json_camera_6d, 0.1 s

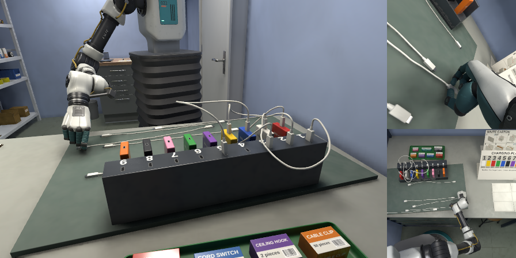R -351 65 724, -12 95 29, 38 31 -87, 1, tips 18 34 106, 18 57 108, 7 44 64, -10 41 57, -21 41 52. Base. Camera 347, -2 -92 -39
{"arm": {"position": [-0.351, 0.065, 0.724], "rotation": [0.915, -0.005, 0.403, 0.385, 0.312, -0.869], "gripper": 0.001, "thumb": [0.018, 0.034, 0.106], "index": [0.018, 0.057, 0.108], "middle": [0.007, 0.044, 0.064], "ring": [-0.010, 0.041, 0.057], "little": [-0.021, 0.041, 0.052]}, "base": [0.000, 0.000, 0.000]}

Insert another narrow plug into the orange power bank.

{"arm": {"position": [-0.351, 0.059, 0.722], "rotation": [0.915, -0.006, 0.403, 0.384, 0.312, -0.869], "gripper": 0.000, "thumb": [0.018, 0.042, 0.103], "index": [0.020, 0.050, 0.104], "middle": [0.007, 0.045, 0.063], "ring": [-0.010, 0.041, 0.057], "little": [-0.021, 0.041, 0.051]}, "base": [0.000, 0.000, 0.000]}
